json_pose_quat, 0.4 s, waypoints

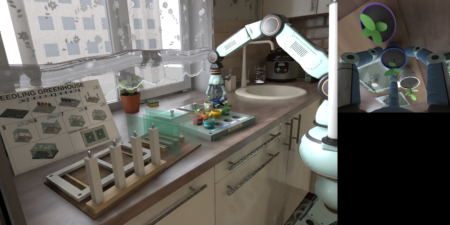R 570 43 62, 0 0 -100, -60 80 0, 48, tips 0 -31 146, 28 16 146, -29 17 147. Base. Camera -251 1159 397, 72 -63 -28, -67 -74 -7
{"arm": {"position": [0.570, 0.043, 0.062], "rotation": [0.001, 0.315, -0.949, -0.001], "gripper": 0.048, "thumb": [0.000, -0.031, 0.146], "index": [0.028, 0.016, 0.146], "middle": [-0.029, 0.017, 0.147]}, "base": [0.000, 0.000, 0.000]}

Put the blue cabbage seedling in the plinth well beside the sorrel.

{"arm": {"position": [0.570, 0.043, 0.078], "rotation": [0.002, 0.314, -0.950, -0.001], "gripper": 0.030, "thumb": [0.000, -0.009, 0.137], "index": [0.000, 0.000, 0.132], "middle": [-0.001, 0.001, 0.132]}}
